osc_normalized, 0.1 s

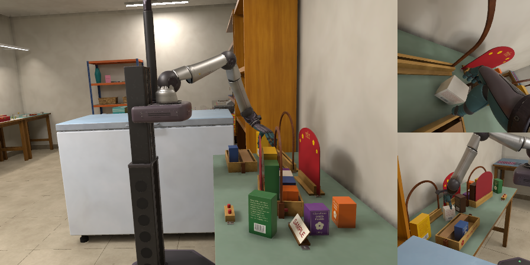R 569 236 139, 2 -15 -99, 82 -56 10, 82, tips 15 -2 125, 21 95 126, 4 95 126, -13 96 122, -27 97 106. Base. Camera 330 -1430 523, -9 98 -17, 100 8 -5

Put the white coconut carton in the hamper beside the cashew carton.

[0.034, -0.026, -0.008, -0.052, 0.081, -0.021, -0.71, 0.000, 0.000, 0.000, 0.000, 0.000, 0.000, 0.000, 0.000, 0.000, 0.000, 0.000, 0.000, 0.000, 0.000, 0.000, 0.000, 0.000, 0.000]
